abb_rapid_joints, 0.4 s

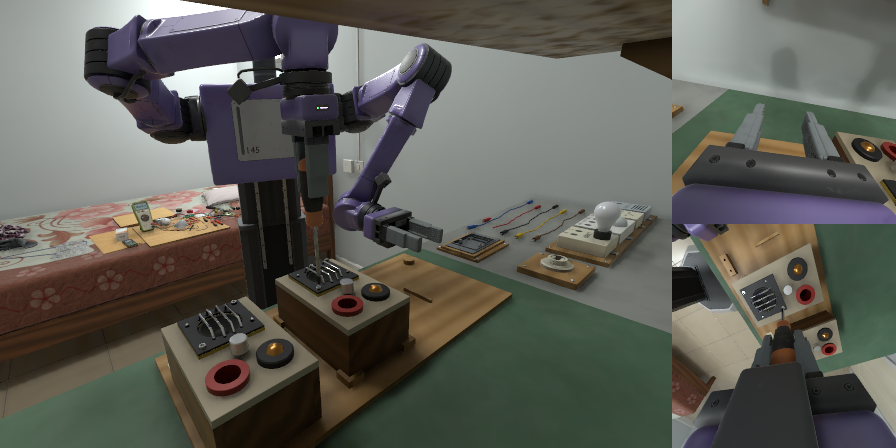R joints 109 12 80 68 -33 -112 -7, 562 -21 1079, 0 1 -100, 99 14 0, 30. L joints 111 13 27 122 -113 -132 23, 524 203 948, 94 35 -6, 35 -94 0, 54. Torso joints 760. Camera 1036 -143 1184, -90 30 -32, 32 95 -4
T_ROB_R: MoveAbsJ [109.4,11.8,80.0,67.6,-33.5,-112.0,-6.8], vmax, fine, tool0;
T_ROB_R: g_MoveTo 29.7;
T_ROB_L: MoveAbsJ [110.9,12.5,26.9,122.1,-113.0,-131.8,23.3], vmax, fine, tool0;
T_ROB_L: g_MoveTo 53.7;
Set_torso [760.0];

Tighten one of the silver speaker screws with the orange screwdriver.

T_ROB_R: MoveAbsJ [107.3,12.1,81.8,68.0,-35.6,-112.6,-18.5], vmax, fine, tool0;
T_ROB_R: g_MoveTo 0.2;
T_ROB_L: MoveAbsJ [110.8,12.5,26.9,122.1,-113.0,-131.8,23.3], vmax, fine, tool0;
